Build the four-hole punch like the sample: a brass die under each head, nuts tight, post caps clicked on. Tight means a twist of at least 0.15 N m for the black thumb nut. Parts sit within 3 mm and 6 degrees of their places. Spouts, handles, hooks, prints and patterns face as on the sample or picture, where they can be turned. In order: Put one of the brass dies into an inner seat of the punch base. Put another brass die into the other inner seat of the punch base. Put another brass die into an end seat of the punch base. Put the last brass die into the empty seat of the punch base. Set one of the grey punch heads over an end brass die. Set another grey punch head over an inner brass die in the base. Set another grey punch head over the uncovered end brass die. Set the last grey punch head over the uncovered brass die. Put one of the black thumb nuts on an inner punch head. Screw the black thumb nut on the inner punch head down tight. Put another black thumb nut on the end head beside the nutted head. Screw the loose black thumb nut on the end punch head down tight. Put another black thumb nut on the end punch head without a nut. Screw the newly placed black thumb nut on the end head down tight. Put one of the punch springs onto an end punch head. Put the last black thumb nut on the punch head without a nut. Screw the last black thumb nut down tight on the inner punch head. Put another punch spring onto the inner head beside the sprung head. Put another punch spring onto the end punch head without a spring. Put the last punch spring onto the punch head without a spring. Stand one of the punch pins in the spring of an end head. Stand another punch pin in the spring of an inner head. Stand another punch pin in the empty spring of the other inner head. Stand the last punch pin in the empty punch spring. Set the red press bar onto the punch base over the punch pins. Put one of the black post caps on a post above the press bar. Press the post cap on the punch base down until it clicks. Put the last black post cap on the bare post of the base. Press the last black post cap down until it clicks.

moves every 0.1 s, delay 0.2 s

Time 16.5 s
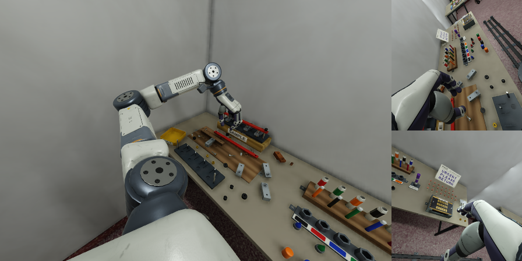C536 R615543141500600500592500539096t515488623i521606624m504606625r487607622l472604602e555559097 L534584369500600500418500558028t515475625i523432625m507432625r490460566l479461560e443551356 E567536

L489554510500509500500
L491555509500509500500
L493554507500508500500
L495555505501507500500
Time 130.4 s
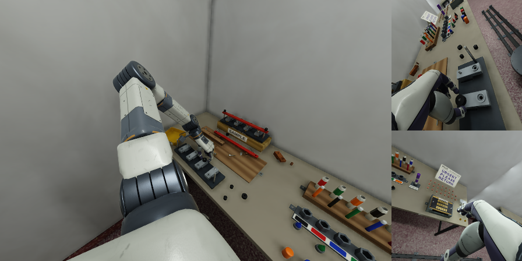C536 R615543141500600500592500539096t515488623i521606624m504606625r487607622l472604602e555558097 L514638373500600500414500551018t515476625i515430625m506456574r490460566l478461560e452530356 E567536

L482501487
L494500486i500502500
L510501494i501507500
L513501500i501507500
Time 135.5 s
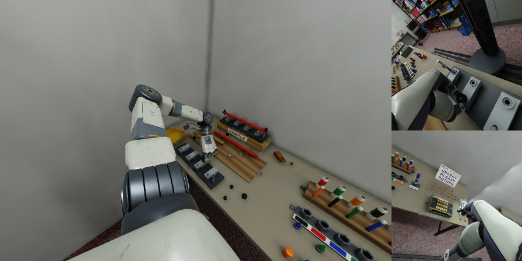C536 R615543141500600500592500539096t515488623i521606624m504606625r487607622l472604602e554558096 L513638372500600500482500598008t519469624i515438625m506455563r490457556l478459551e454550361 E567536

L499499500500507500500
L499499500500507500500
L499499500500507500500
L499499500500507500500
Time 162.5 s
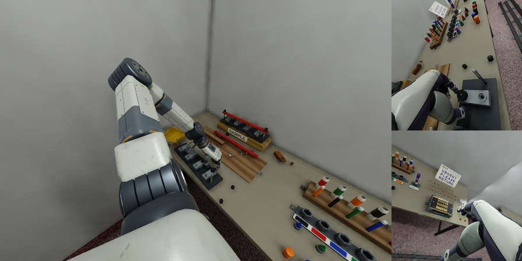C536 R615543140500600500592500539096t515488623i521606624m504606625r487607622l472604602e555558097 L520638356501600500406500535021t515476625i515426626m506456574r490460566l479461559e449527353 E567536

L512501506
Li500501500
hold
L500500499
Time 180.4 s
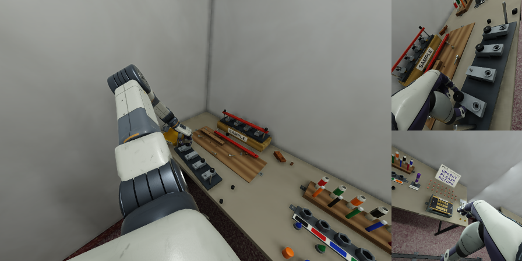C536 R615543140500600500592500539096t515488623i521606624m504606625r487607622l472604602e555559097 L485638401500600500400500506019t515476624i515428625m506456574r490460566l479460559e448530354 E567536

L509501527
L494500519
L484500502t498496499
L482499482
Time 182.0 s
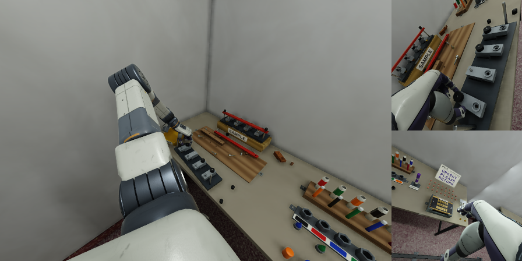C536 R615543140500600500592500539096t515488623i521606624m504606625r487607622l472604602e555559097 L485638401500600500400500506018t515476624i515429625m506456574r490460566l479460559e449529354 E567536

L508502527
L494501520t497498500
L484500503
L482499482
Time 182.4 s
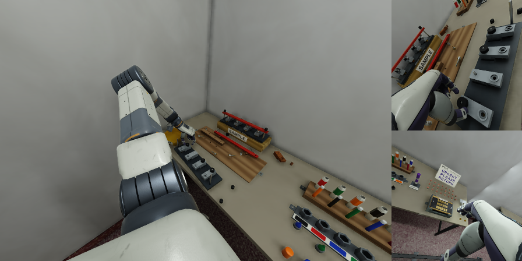C536 R615543140500600500592500539096t515488623i521606624m504606625r487607622l472604602e554559097 L490638407500600500400500506020t516478624i515430625m506456574r490460566l479460559e451534356 E567536

L491498473
L507500480
L516500498
L517501518
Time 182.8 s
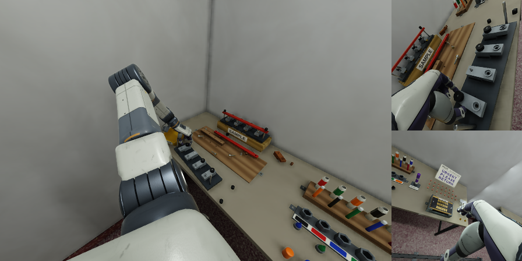C536 R615543140500600500592500539096t515488623i521606624m504606625r487607622l472604602e555559097 L485638401500600500400500506019t515476624i515428626m506456574r490460566l479460559e449529354 E567536

L509501527
L494501520
L484500502
L483499481
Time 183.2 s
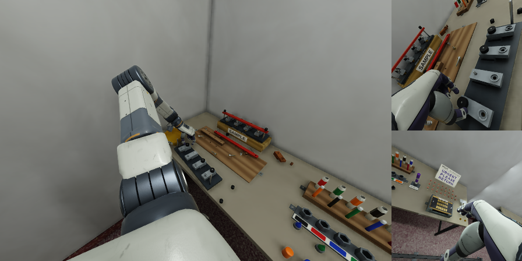C536 R615543140500600500592500539096t515488623i521606624m504606625r487607622l472604602e554559096 L490638408500600500400500506020t515478625i515430625m506456574r490460566l479460559e451534356 E567536

L491498473
L506500480
L516500498
L518501519
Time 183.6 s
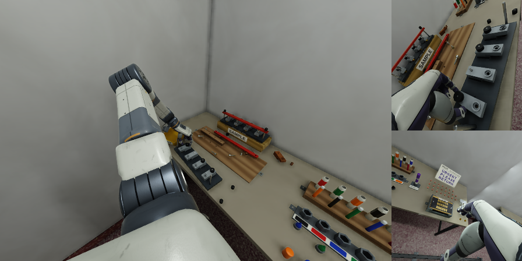C536 R615543140500600500592500539096t515488623i521606624m504606625r487607622l472604602e555559097 L485638401500600500400500506019t515476624i515428626m506456574r490460566l479460559e449529354 E567536

L508501527
L494501520
L484501502
L483499482
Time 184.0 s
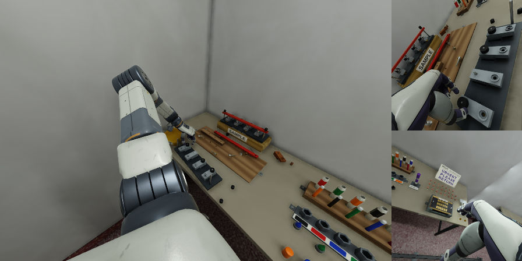C536 R614543140500600500592500539096t515488623i521606624m504606625r487607622l472604602e554559097 L490638407500600500400500506020t515478625i515430625m506456574r490460566l479460559e451534357 E567536

L490498476
L504500489
L511501505
L509502508i500504500
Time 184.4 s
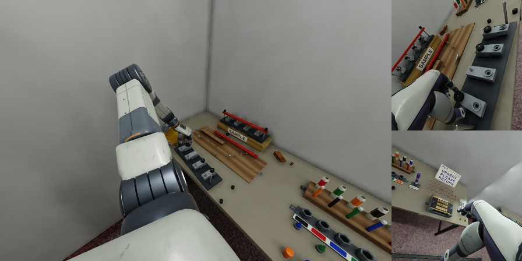C536 R615543140500600500592500539096t515488623i521606624m504606625r487607622l472604602e554559097 L485638402500600500400500506020t515476624i515427626m506456574r490460566l479460559e449530355 E567536

Li500501500
hold
hold
hold
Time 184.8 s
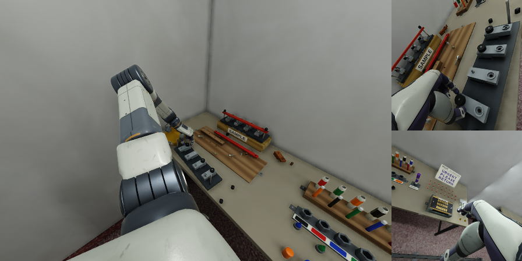C536 R614543140500600500592500539096t515488623i521606624m504606625r487607622l472604602e554558096 L488639404500600500400500506017t515476624i515431625m506456574r490460566l479460559e450532355 E567536

hold
L498500509
L494499513
L491499498
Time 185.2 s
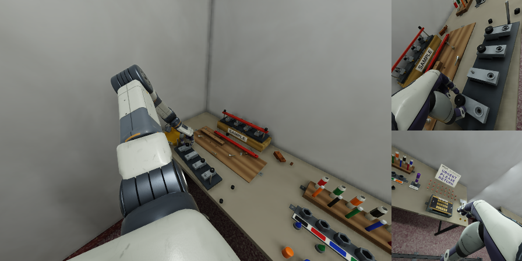C536 R614543140500600500592500539096t515488623i521606624m504606625r487607622l472604602e554559097 L488638404500600500400500506018t515476624i515431625m506456574r490460566l479460559e450532356 E567536

L491499479
L503499478
L514500490
L518500512
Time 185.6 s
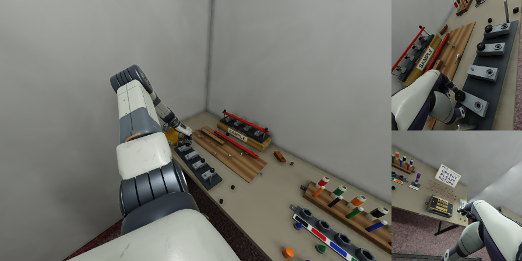C536 R614543140500600500592500539096t515488623i521606624m504606625r487607622l472604602e554558096 L485638402500600500400500506019t515476624i515427626m506456574r490460566l479460559e449529354 E567536

L512501526
L498501524
L487501510
L482500488
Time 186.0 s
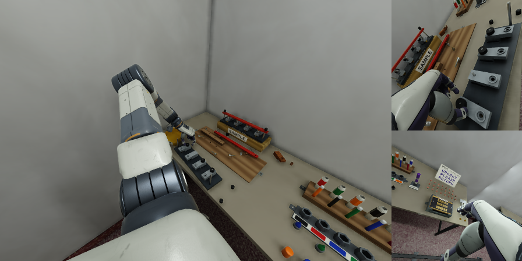C536 R615543140500600500592500539096t515488623i521606624m504606625r487607622l472604602e555559097 L490638407500600500400500506021t516479625i515430625m506456574r490460566l479460559e451534357 E567536

L487498473
L502499477
L514500491
L518500513
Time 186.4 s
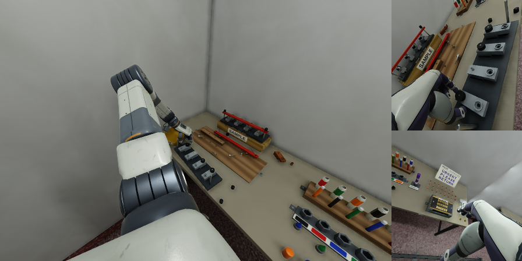C536 R615543140500600500592500539096t515488623i521606624m504606625r487607622l472604602e555559097 L485638402500600500400500506020t515476624i515427626m506456574r490460566l479460559e450529354 E567536

L512501526
L498501523
L487501508
L482500487
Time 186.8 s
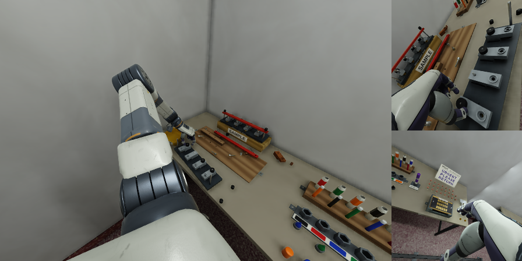C536 R615543140500600500592500539096t515488623i521606624m504606625r487607622l472604602e555559097 L490638407500600500400500506021t516479625i515430625m506456574r490460566l479460559e452534357 E567536

L488499474
L502499478
L514500491
L518500513
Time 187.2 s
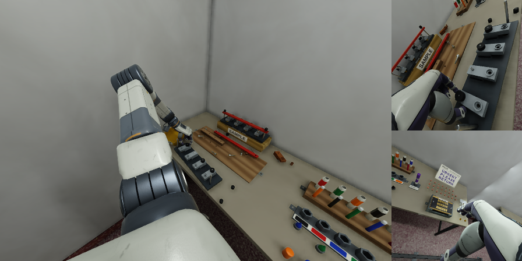C536 R615543140500600500592500539096t515488623i521606624m504606625r487607622l472604602e555559097 L485638402500600500400500506019t515476624i515427626m506456574r490460566l479460559e450529354 E567536

L513501526
L498501523
L486501509
L482500488
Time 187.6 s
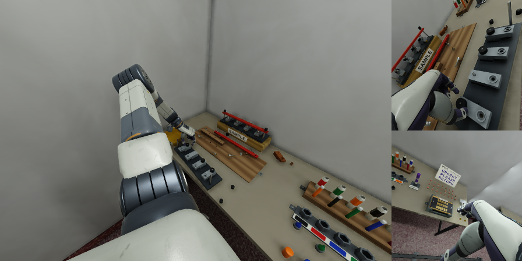C536 R615543140500600500592500539096t515488623i521606624m504606625r487607622l472604602e555559097 L490638407500600500400500506021t516479625i515430625m506456574r490460566l479460559e452534357 E567536

L488498474
L502499477
L514500491
L518500513
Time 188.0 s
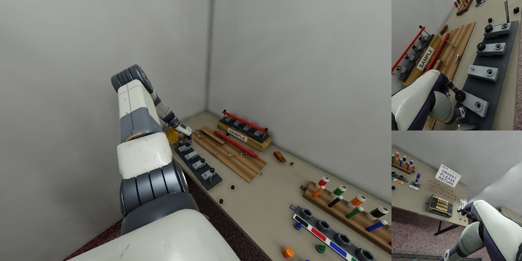C536 R615543140500600500592500539096t515488623i521606624m504606625r487607622l472604602e555559097 L485638402500600500400500506019t515476624i515427626m506456574r490460566l479460559e450529354 E567536

L513501527
L498501523
L486501508
L482500487
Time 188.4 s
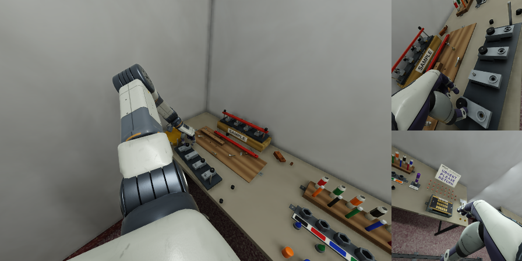C536 R615543140500600500592500539096t515488623i521606624m504606625r487607622l472604602e555559097 L490638407500600500400500506021t516479625i515430625m506456574r490460566l479460559e452534357 E567536

L488498474
L502499478
L514500491
L518500513
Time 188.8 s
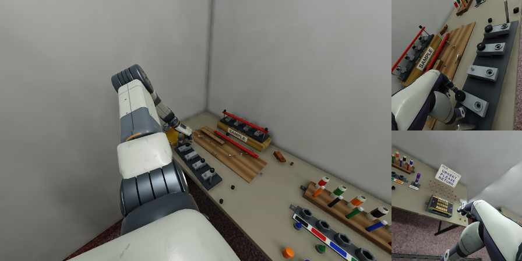C536 R615543140500600500592500539096t515488623i521606624m504606625r487607622l472604602e555559097 L485638402500600500400500506019t515476624i515427626m506456574r490460566l479460559e450529355 E567536

L513501526
L498501523
L486501509
L482500487
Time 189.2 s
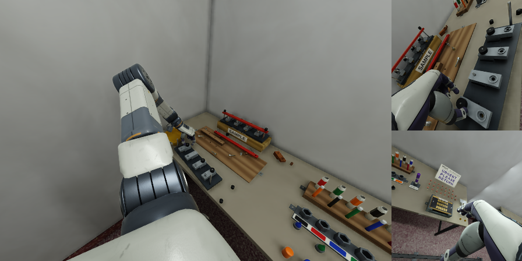C536 R615543140500600500592500539096t515488623i521606624m504606625r487607622l472604602e555559097 L490638407500600500400500506021t516479625i515430625m506456574r490460566l479460559e452533357 E567536

L487499473
L502499477
L514500492
L518500513
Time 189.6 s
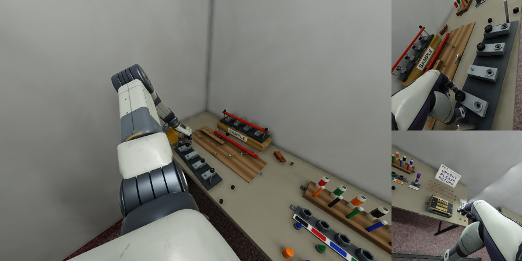C536 R615543140500600500592500539096t515488623i521606624m504606625r487607622l472604602e555559097 L485638402500600500400500506019t515476624i515427626m506456574r490460566l479460559e450529355 E567536

L513501526
L498501523
L486501509
L482500487
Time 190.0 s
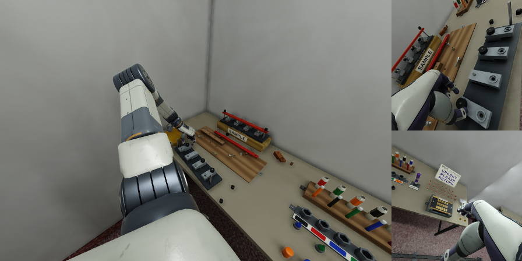C536 R615543140500600500592500539096t515488623i521606624m504606625r487607622l472604602e555559097 L490638407500600500400500506021t516479625i515430625m506456574r490460566l479460559e452533357 E567536

L487499474
L500499485
L510501502
L511501509i500504500
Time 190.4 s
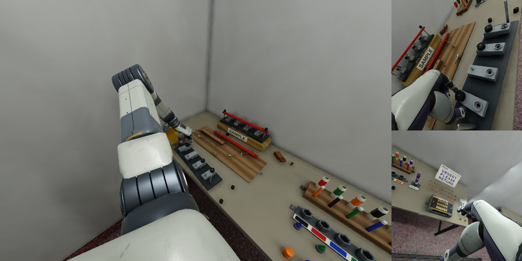C536 R615543140500600500592500539096t515488623i521606624m504606625r487607622l472604602e555559097 L485638402500600500400500506020t515476624i515427626m506456574r490460566l479460559e451530355 E567536

Li500501500
hold
hold
hold
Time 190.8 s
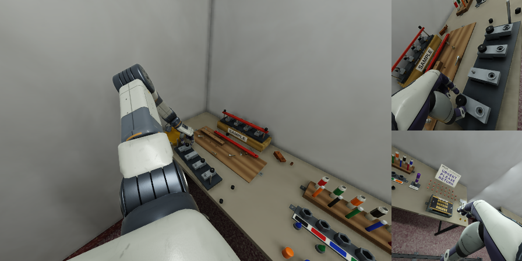C536 R614543140500600500592500539096t515488623i521606624m504606625r487607622l472604602e554558096 L488638404500600500400500506018t515476624i515431626m506456574r490460566l479460559e451531355 E567536

hold
L497500508
L493500512
L490500497
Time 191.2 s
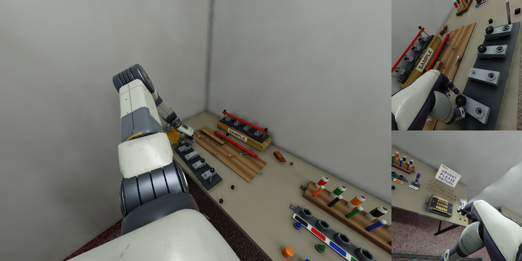C536 R614543140500600500592500539096t515488623i521606624m504606625r487607622l472604602e554559097 L488638405500600500400500506018t515476624i515431625m506456574r490460566l479460559e452532356 E567536

L491499479
L503499479
L514500491
L518500512
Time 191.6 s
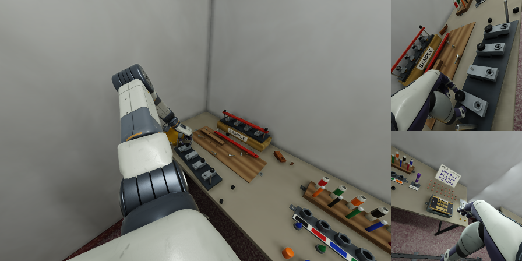C536 R614543140500600500592500539096t515488623i521606624m504606625r487607622l472604602e554558096 L485638402500600500400500506020t515476624i515427626m506456574r490460566l479460559e451529354 E567536

L512501526
L498501523
L487501509
L482500487
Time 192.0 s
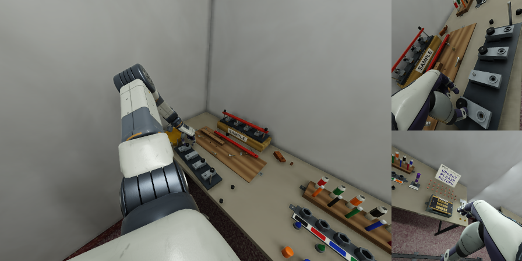C536 R615543140500600500592500539096t515488623i521606624m504606625r487607622l472604602e555559097 L490638407500600500400500506021t516479625i515430625m506456574r490460566l479460559e453533357 E567536

L487498474
L500499485
L510501502
L510502509i500504499
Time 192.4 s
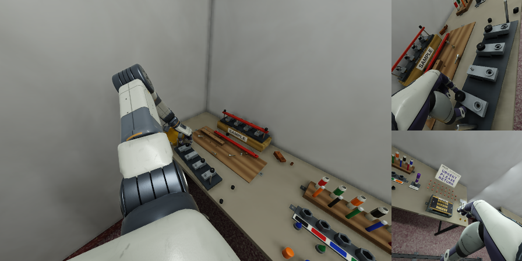C536 R615543140500600500592500539096t515488623i521606624m504606625r487607622l472604602e555559097 L485638402500600500400500506020t515476624i515427626m506456574r490460566l479460559e451529355 E567536

Li500501500
hold
hold
L501499499
